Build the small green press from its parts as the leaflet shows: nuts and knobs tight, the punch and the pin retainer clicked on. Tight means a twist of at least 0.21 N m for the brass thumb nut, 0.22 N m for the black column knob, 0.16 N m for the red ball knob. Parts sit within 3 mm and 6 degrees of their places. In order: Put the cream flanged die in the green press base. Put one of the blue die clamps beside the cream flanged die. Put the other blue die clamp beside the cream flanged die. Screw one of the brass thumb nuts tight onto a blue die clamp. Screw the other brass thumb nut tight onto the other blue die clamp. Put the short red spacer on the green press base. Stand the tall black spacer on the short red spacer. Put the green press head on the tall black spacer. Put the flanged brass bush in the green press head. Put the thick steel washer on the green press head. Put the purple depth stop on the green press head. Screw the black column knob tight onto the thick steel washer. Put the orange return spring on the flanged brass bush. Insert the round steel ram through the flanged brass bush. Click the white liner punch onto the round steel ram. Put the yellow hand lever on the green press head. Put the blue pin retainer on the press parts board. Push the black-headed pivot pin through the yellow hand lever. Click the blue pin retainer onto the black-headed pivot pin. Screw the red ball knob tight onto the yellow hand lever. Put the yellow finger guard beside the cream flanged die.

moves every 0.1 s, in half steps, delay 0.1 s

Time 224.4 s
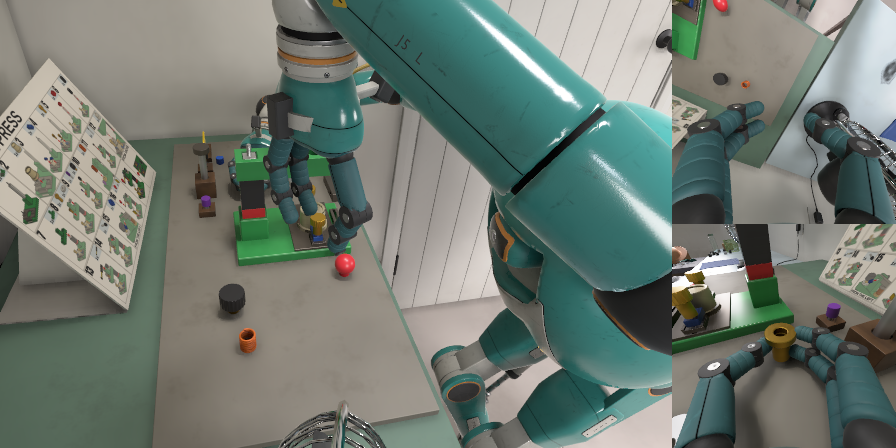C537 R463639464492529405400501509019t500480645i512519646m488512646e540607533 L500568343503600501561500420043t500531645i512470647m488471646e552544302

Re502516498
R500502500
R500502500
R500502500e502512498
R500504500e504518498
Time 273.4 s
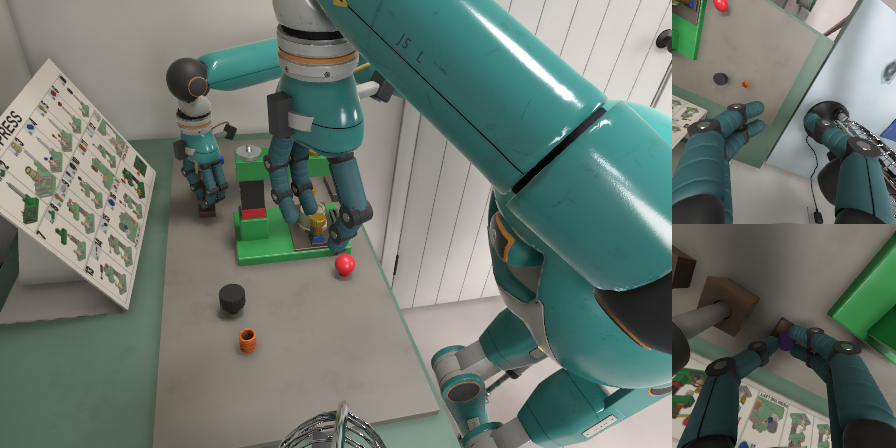C537 R443636449500600499576499435010t500486645i512513646m488514646e505577491 L500568343503600501561500420043t500531645i512470647m488471646e552544302

R500494500
R500478500t500514494i500489496m500489496
R500456500e506474498
R500430500
R502406500
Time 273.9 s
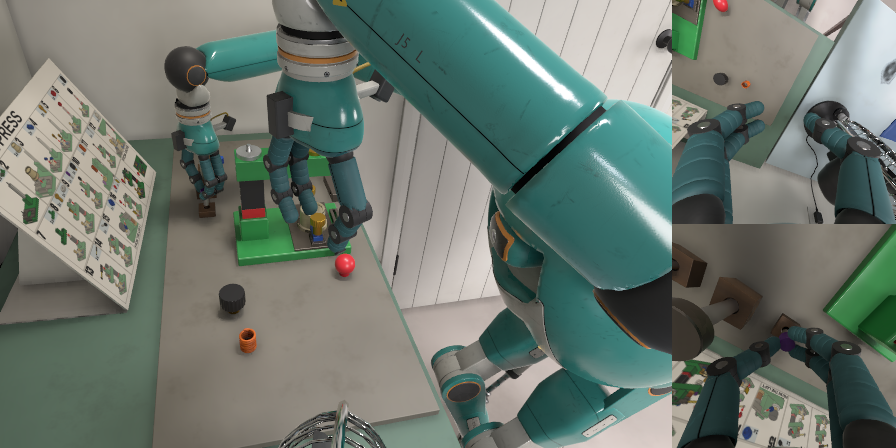C537 R443630449500600499576500436007t500488644i512512646m488512645e505574490 L500568343503600501561500420043t500531645i512470647m488471646e552544302

R506392504
R519388509500502500500
R537394518500508500500e525448519
R558406527500512500500
R578422536500514500500
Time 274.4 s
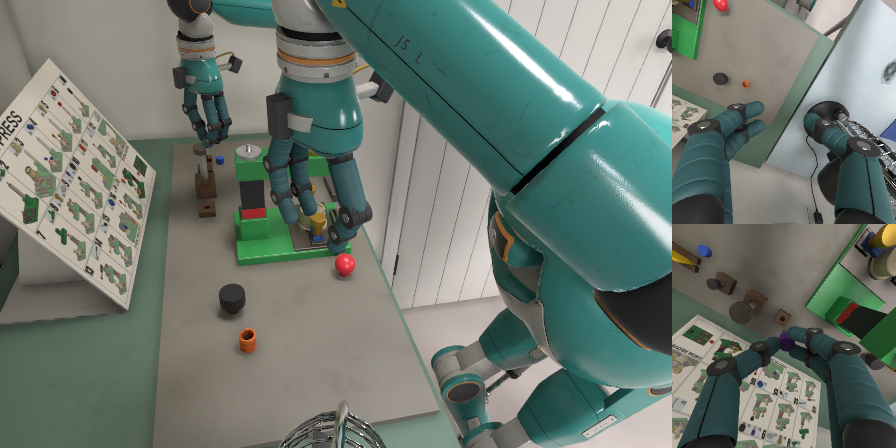C537 R449602452500600499574500433007t500488644i512512646m488512645e509563491 L500568343503600501561500421043t500531645i512470647m488471646e552544302

R590436537500518500500
R598444527500520498500
R603448506500520498500e547476550
R603450482502518498500
R600452460500518498500
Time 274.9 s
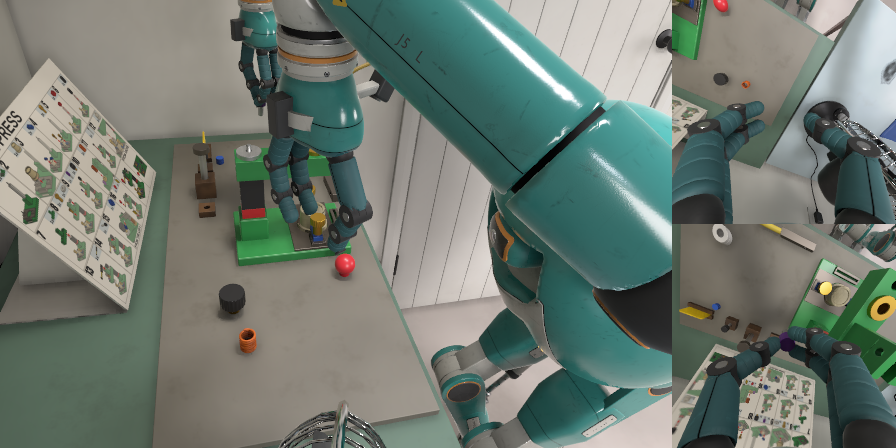C537 R474585458499600499562500422007t500488644i512512646m488512645e521555507 L500568343503600501561500420043t500531645i512470647m488471646e552544302

R593456443500516498500
R588462431500516498500
R588470427500516498500e503466474
R580488434500514498500e503470478
R554532455e498494492
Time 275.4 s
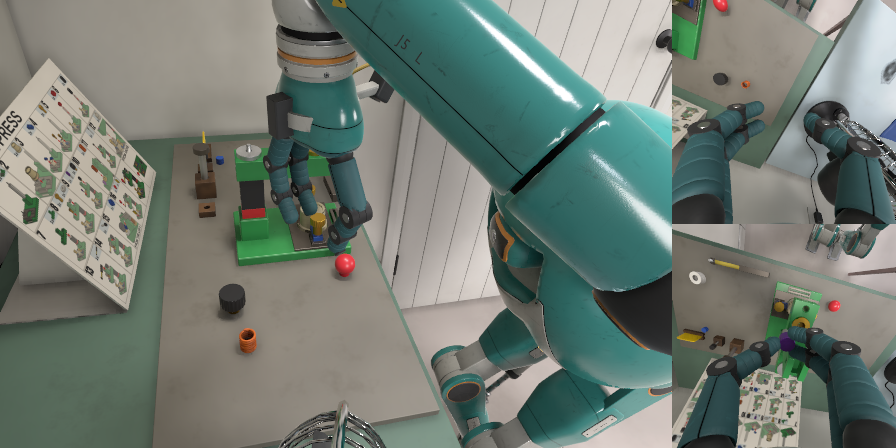C537 R498575443499600500550501413007t500488644i512512646m488512645e525548506 L500568343503600501561500420043t500531645i512470647m488471646e552544302

R527566477498504498500e494516508
R508568492e497522514
R502550498e499516510
R500530500500500498500
R500516500
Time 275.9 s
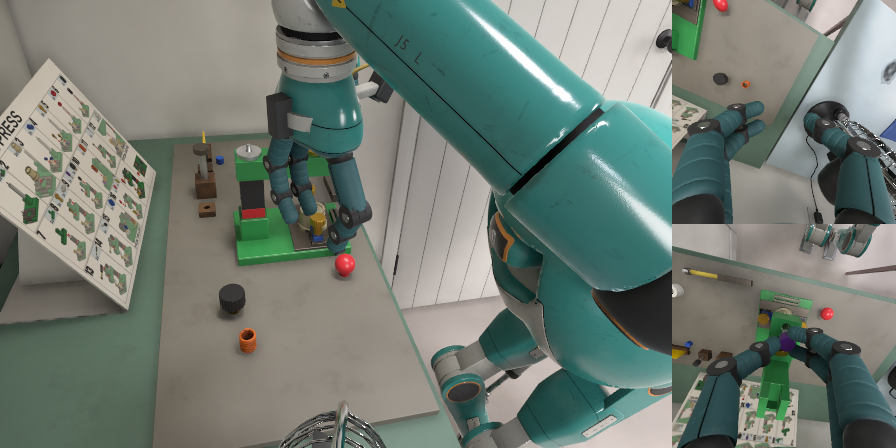C537 R504589438500600500547500412007t500488644i512512646m488512645e524550507 L500568343503600501561500420043t500531645i512470647m488471646e552544302

R500508500
hold
hold
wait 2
R498500500498500498500
R498500502494500496500
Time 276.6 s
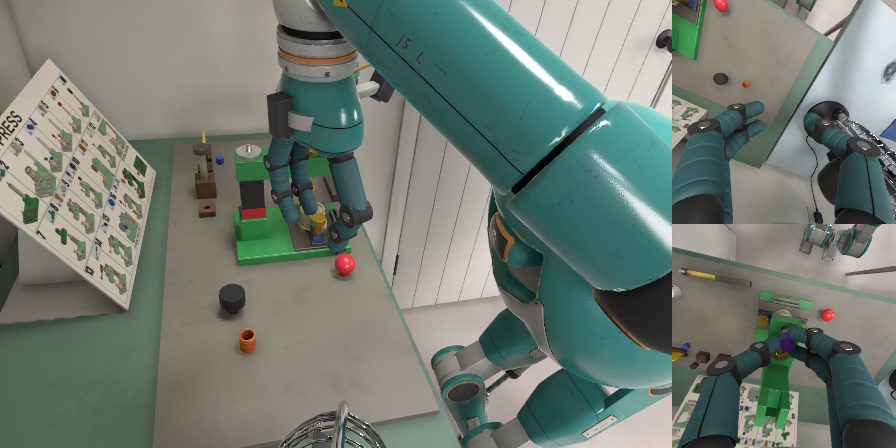C537 R504590438500600500547500412007t500488644i512512646m488512645e524551507 L500568343503600501561500420043t500531645i512470647m488471646e552544302

R498502504492500494500
R498506502494500496500
R498508500
R500506500
R500506500
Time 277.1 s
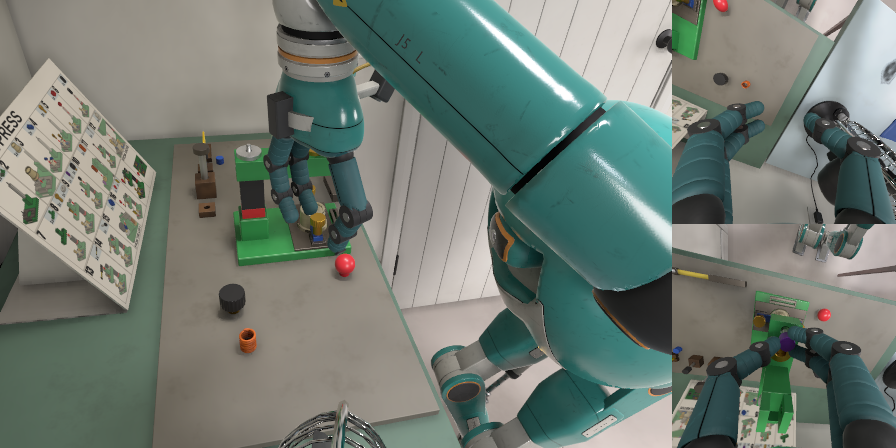C537 R504591438503600495547494412007t500488644i512512646m488512645e525552509 L500568343503600501561500420043t500531645i512470647m488471646e552544302

R500506500
R500506500
R500508500
R500510500
R500510500
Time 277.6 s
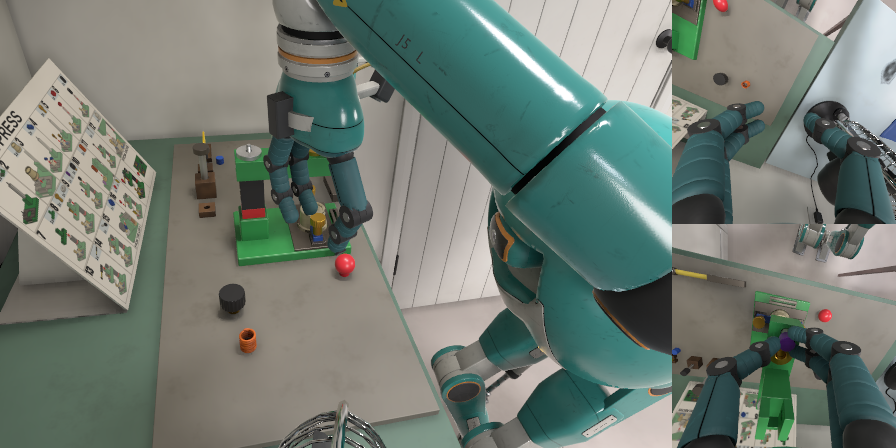C537 R504593438503600495547494412007t500488644i512512646m488512645e525553510 L500568343503600501561500420043t500531645i512470647m488471646e552544302

R500510500
R500510500
R500510500
R500508500
R500506500
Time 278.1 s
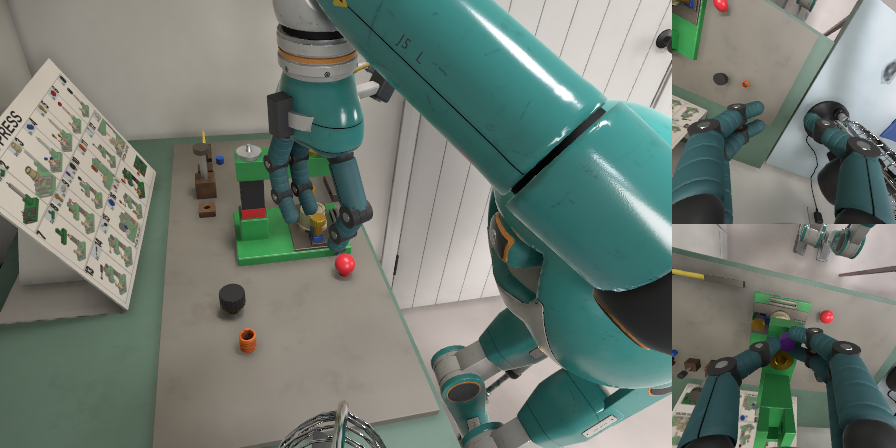C537 R504596438503600495547495412007t500488644i512512646m488512645e524554510 L500568343503600501561500420043t500531645i512470647m488471646e552544302

R500504500
R500504500
hold
hold
hold
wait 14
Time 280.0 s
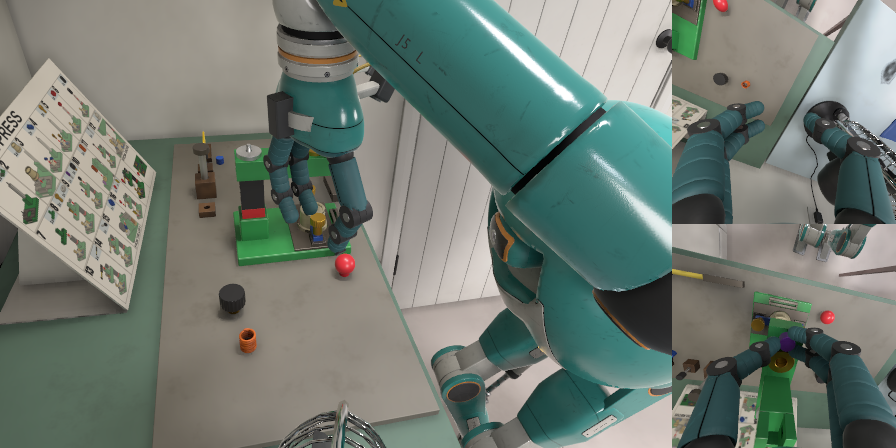C537 R504597438503600495547495412007t500488644i512512646m488512645e524554510 L500568343503600501561500420043t500531645i512470647m488471646e552544302

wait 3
Rt500511495m500490496
Rt500505498i500495498m500495498
Rt500499500i500501500m500501500
Rt500498500i500502500m500502500
Rt500498500i500503500m500503500
Rt500497500i500504500m500504500
Rt500494500i500506500m500506500
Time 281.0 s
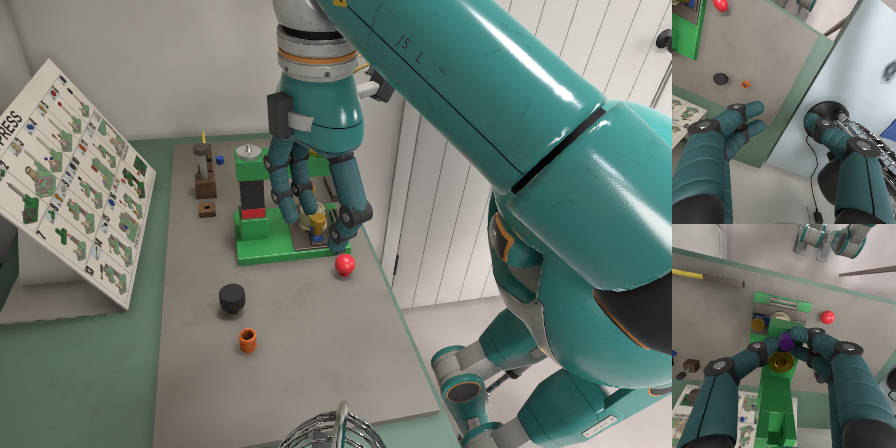C537 R504597438503600495547495412012t500485644i512515646m488515646e524554510 L500568343503600501561500420043t500531645i512470647m488471646e552544302

Rt500494501m500505501
Rt500495501
Ri500502501
Rm500501500
Rt500499500
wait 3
R500492500502500502500
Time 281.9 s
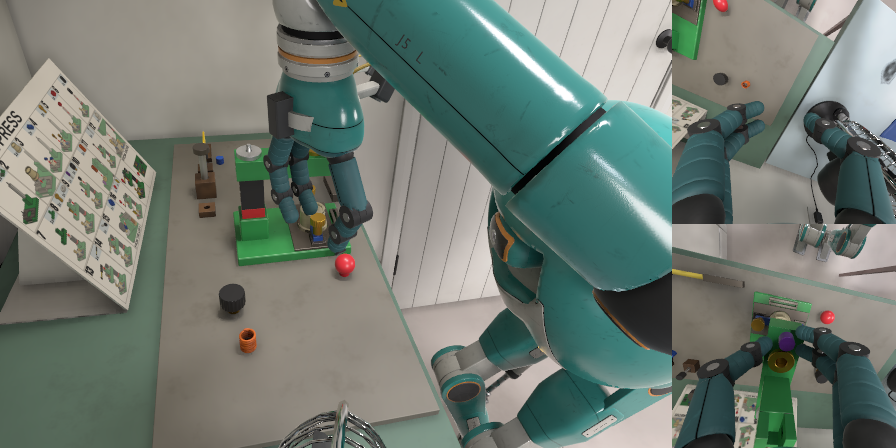C537 R504597438503600495547495412026t500478645i512521647m488521646e524554510 L500568343503600501561500420043t500531645i512470647m488471646e552544302

R502480500506500502500
R502472498506500504500
R500470498504500504500
R498474500504500502500
R500484500502500500500
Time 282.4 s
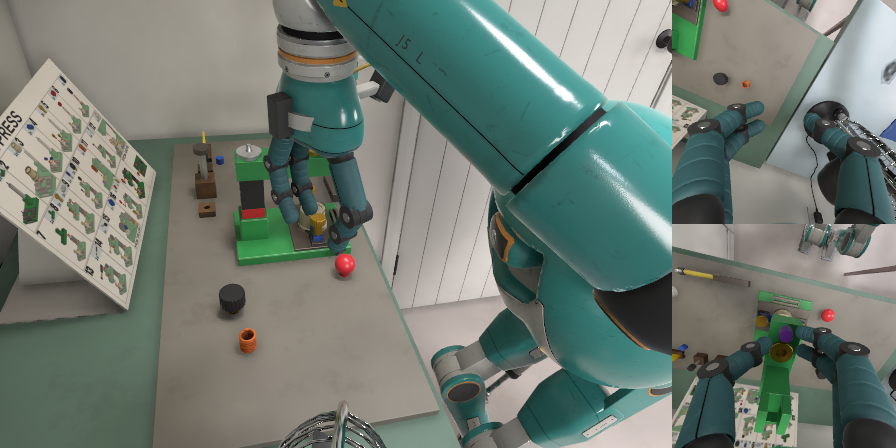C537 R504591438501600499547499412026t500478645i512521647m488521646e524552508 L500568343503600501561500420043t500531645i512470647m488471646e552544302

R500492500
hold
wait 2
R500500498
R500500494 B500498499
R499500490e500490492 B500496498
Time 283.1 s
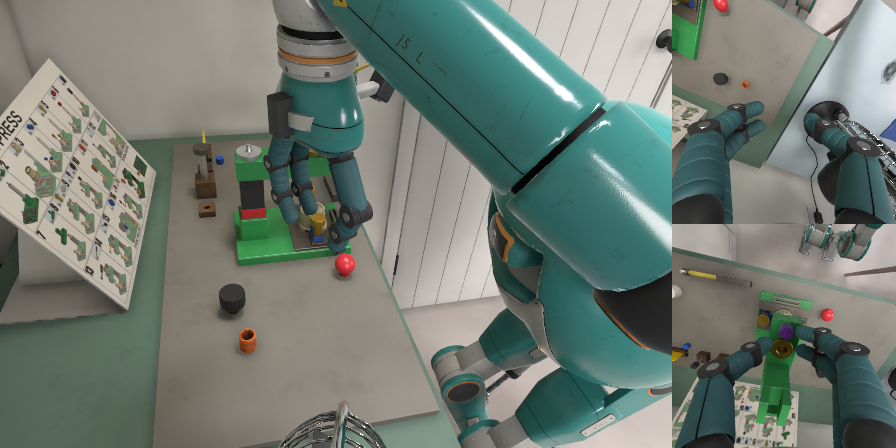C537 R504589438501600500547500412026t500478645i512521647m488521646e524551507 L500568343503600501561500420043t500531645i512470647m488471646e552544302

R501500488500498500500 B500495498
R501500484 B499493498
R501502476 B499491497
R501500474500498500500 B499490496
R500500472 B500489495
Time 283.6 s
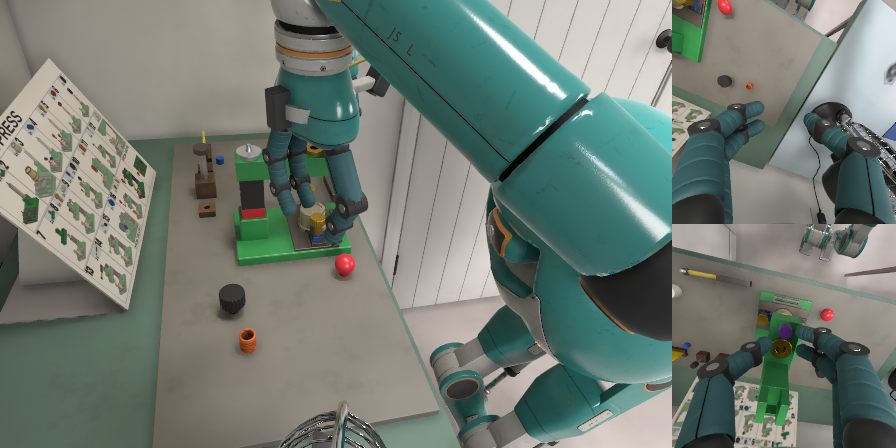C537 R504589438501600500547500412026t500478645i512521647m488521646e523549508 L499568347503600501560500420043t500531645i512470647m488471646e551544306

R500500468 B500488495
R502502464500498500500 B499487494
R502502462 B499486494
R502500462498498500500 B499485494
R502500460498496500500 B499484494
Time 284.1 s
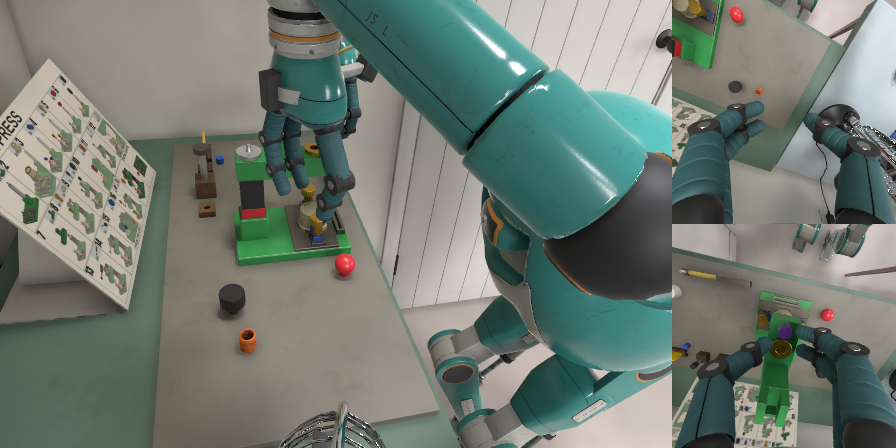C537 R504590438501600500547500412026t500478645i512521647m488521646e520548508 L497568356503600501558500419043t500531645i512470647m488471646e548544314

R502500458500496500500e490486462 B499483493
R502498456 B499483493
R502498456500498500500 B499483493
R502500456500496500500 B499484493
R502502458 B499484493
